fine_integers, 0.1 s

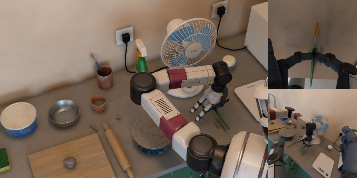R 351 -64 412, 25 96 -7, 90 -21 37, 126, tips 0 -75 145, 23 74 147, 0 74 147, -23 74 147. L 472 291 66, 6 5 -100, 71 -70 1, 3, tips 0 14 129, 23 -92 138, 0 -6 130, -23 -92 138. Camera -763 87 1469, 63 29 -72, 39 -92 -3
35116,-6434,41161,-12797,-14535,-16133,12610,0,-7529,14510,2303,7361,14675,0,7361,14675,-2303,7361,14675,47213,29147,6646,-28744,-12081,-1202,290,0,1424,12851,2303,-9212,13787,0,-636,13016,-2303,-9215,13784

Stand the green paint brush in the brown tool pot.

35159,-6432,41117,-12809,-14532,-16126,12610,0,-7528,14510,2303,7361,14675,0,7360,14675,-2303,7360,14675,45654,33248,10087,-28429,-12399,-2487,0,0,1181,12748,2303,-9133,13878,0,-236,12793,-2303,-9136,13875
